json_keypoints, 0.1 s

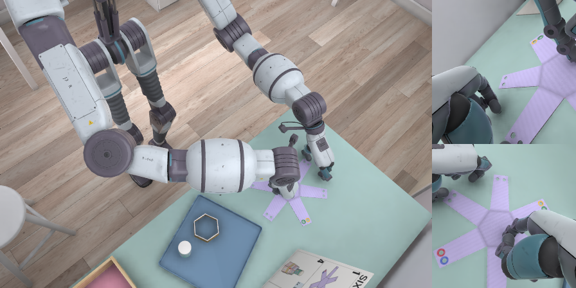R 688 69 857, -56 -2 -83, 80 23 -55, 0, tips 44 96 117, 40 136 150, 7 50 80. L 756 260 801, 9 11 -99, -97 22 -6, 29, tips 23 -23 134, 25 -92 135, 9 -54 93. Base. Camera 853 -400 1932, -31 35 -88, 68 73 6
{"right": {"points": [755.6, 70.9, 956.1, 680.1, 66.5, 862.3, 696.2, 71.1, 851.3], "thumb": [44.2, 95.6, 117.2], "index": [39.9, 135.8, 150.1], "middle": [7.4, 50.2, 80.1]}, "left": {"points": [745.4, 246.6, 920.2, 731.7, 265.4, 799.9, 779.9, 254.5, 802.9], "thumb": [22.8, -23.4, 133.6], "index": [24.7, -92.3, 135.2], "middle": [8.5, -54.1, 92.9]}, "base": [0.0, 0.0, 0.000]}

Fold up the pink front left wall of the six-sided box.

{"right": {"points": [755.4, 72.4, 949.1, 677.4, 66.6, 857.4, 693.1, 71.3, 846.0], "thumb": [44.6, 96.6, 117.0], "index": [41.9, 136.9, 149.1], "middle": [7.4, 50.2, 80.0]}, "left": {"points": [746.7, 243.9, 923.2, 733.2, 262.4, 802.9, 781.2, 251.8, 805.9], "thumb": [25.8, -24.4, 132.6], "index": [24.3, -92.4, 135.3], "middle": [8.5, -54.2, 92.7]}, "base": [0.0, -0.1, 0.000]}
